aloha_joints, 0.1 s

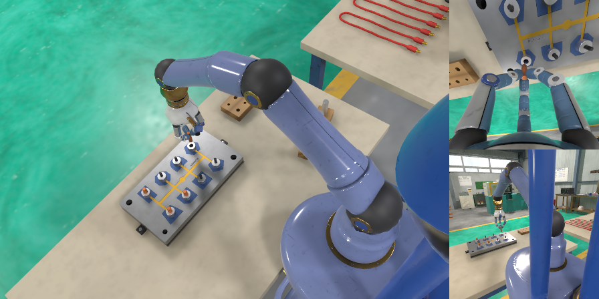R joints -2 44 -1 78 0 57 -43, 612 17 966, 0 -1 -100, 71 71 -1, 6, tips 0 -11 146, 10 6 146, -9 5 146. Torso joints 586. Base. Camera -5 428 1965, 41 -36 -84, -76 -64 -10
[-0.041, 0.772, -0.013, 1.370, 0.004, 1.002, -0.757, 0.04, 0.000, -0.011, 0.146, 0.010, 0.006, 0.146, -0.009, 0.005, 0.146, 0.586, 0.000, 0.000, 0.000]

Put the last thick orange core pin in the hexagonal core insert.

[-0.038, 0.775, -0.005, 1.370, 0.012, 0.998, -0.761, 0.00, 0.000, 0.003, 0.139, -0.008, -0.005, 0.134, 0.009, -0.006, 0.134, 0.586, 0.000, 0.000, 0.000]
